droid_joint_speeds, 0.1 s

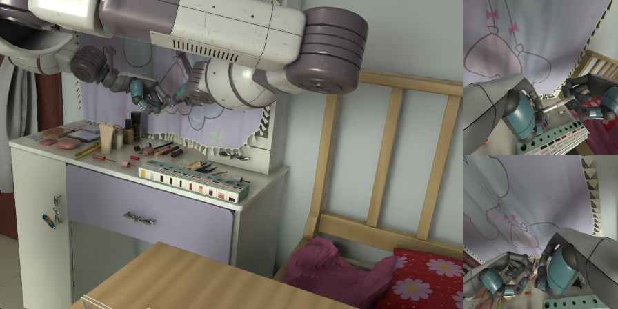R joints 97 64 -101 125 9 -24 138, 641 -77 232, 10 83 -55, 99 -12 -1, 0, tips 24 43 132, 27 70 135, 9 55 78. L joints 89 52 -92 119 29 -27 109, 643 -18 191, -6 -76 -64, -100 7 0, 0, tips 25 -44 134, 28 -69 136, 9 -56 78. Torso joints 485. Base. Camera -440 -879 551, 82 46 -33, 51 -86 8

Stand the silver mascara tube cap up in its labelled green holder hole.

[0.49, -0.23, -0.15, 0.08, 1.67, -0.94, 0.19, 1.00, 0.000, 0.000, 0.000, 0.000, 0.000, 0.000, 0.000, 0.000, 0.000, 0.00, 0.00, 0.00, -0.01, 0.00, 0.00, 0.00, 1.00, 0.000, 0.000, 0.000, 0.000, 0.000, 0.000, 0.000, 0.000, 0.000, 0.000, 0.000, 0.000, 0.00]
